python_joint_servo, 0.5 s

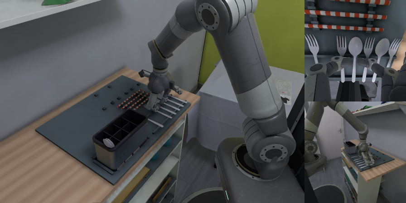R joints 6 24 -51 119 8 54 42, 343 -357 26, -3 -4 -100, -59 -81 5, 10, tips 0 -18 158, 30 125 157, 0 15 160, -30 125 157. Torso joints 566. Base. Camera 404 475 681, -3 -80 -60, -100 2 2
arm.servo_j([0.110, 0.424, -0.884, 2.078, 0.139, 0.937, 0.734])
arm.gripper.move(0.010)
arm.move_thumb(0.000, -0.018, 0.158)
arm.move_index(0.030, 0.125, 0.157)
arm.move_middle(0.000, 0.015, 0.160)
arm.move_ring(-0.030, 0.125, 0.157)
torso.move(0.566)
base.move(0.000, 0.000, 0.000)

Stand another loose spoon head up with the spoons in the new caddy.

arm.servo_j([0.112, 0.427, -0.882, 2.081, 0.144, 0.931, 0.733])
arm.gripper.move(0.000)
arm.move_thumb(0.000, -0.012, 0.158)
arm.move_index(0.030, 0.124, 0.157)
arm.move_middle(0.000, 0.006, 0.159)
